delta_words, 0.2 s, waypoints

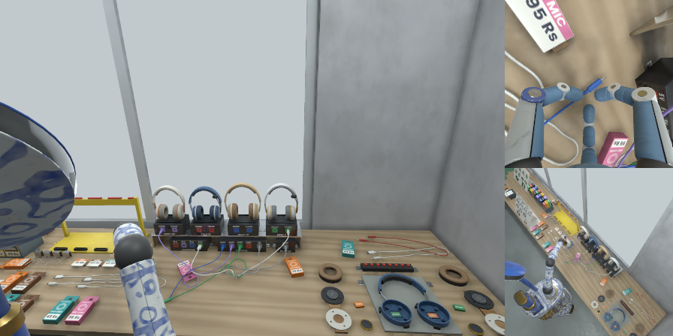R -491 756 960, 3 89 45, 88 -24 41, 20, tips 0 -18 133, 15 9 132, -16 9 132. Base. Camera 784, -1 33 94, 100 4 0

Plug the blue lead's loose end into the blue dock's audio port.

R right 2 down 22 away 11 tipaway 0 close 1t500501500i500500500m501499500 B500500500
